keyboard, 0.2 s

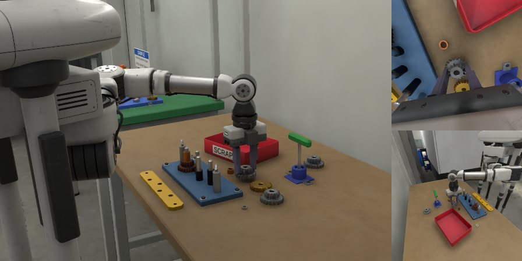R 114 481 1183, 0 100 0, 92 0 40, 39. Base. Camera 1340, -2 30 95, 100 5 0

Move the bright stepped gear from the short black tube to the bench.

> d1 f8 z20
